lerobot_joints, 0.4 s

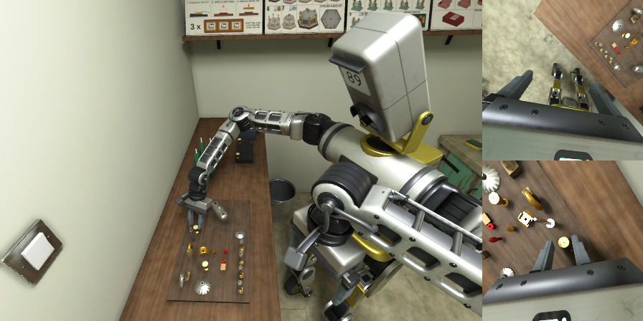R joints 83 60 -110 87 -88 44 -12, 508 -323 60, 28 21 -94, 60 -80 0, 34. L joints 119 40 -91 107 117 -100 69, 379 140 378, 0 0 -100, 0 -100 0, 110. Torso joints 477. Base. Camera 596 275 809, -36 -71 -61, -88 47 -3
{"right_j1.pos": 83.3, "right_j2.pos": 59.8, "right_j3.pos": -110.3, "right_j4.pos": 86.7, "right_j5.pos": -87.5, "right_j6.pos": 43.7, "right_j7.pos": -11.8, "right_grip.pos": 31, "left_j1.pos": 118.9, "left_j2.pos": 39.7, "left_j3.pos": -90.8, "left_j4.pos": 106.5, "left_j5.pos": 116.7, "left_j6.pos": -100.3, "left_j7.pos": 69.2, "left_grip.pos": 100, "t1.pos": 476.6, "forward.pos": 0.0, "left.pos": 0.0, "turn_left.pos": 0.0}

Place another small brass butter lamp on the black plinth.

{"right_j1.pos": 80.6, "right_j2.pos": 58.5, "right_j3.pos": -110.5, "right_j4.pos": 84.5, "right_j5.pos": -87.5, "right_j6.pos": 41.3, "right_j7.pos": -12.6, "right_grip.pos": 31, "left_j1.pos": 118.9, "left_j2.pos": 39.7, "left_j3.pos": -90.8, "left_j4.pos": 106.5, "left_j5.pos": 116.7, "left_j6.pos": -100.3, "left_j7.pos": 69.2, "left_grip.pos": 100, "t1.pos": 476.6, "forward.pos": 0.0, "left.pos": 0.0, "turn_left.pos": 0.0}
